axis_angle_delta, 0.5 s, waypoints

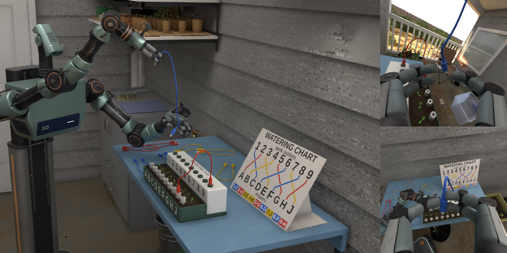R 645 108 577, 46 64 -62, 81 -59 0, 6, tips 0 -13 129, 12 9 130, -12 11 130. L 655 193 282, 55 -83 -5, -77 -53 37, 28, tips 0 23 129, 12 -22 130, -12 -22 130. Base. Camera 1854 -1238 842, -59 76 -28, 78 62 2

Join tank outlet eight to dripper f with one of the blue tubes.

right position: 0.0 0.0 0.0; gripper: 0.0; thumb: 0.0 1.3 -0.8; index: 0.0 -1.1 -0.6; middle: 0.0 -1.2 -0.6
left position: 2.6 -3.5 0.1; rotation: -0.72 0.69 0.12 6.2; thumb: 0.0 0.1 0.0; index: 0.0 -0.1 0.0; middle: 0.0 0.0 0.0
base: 0.0 0.0 0.0
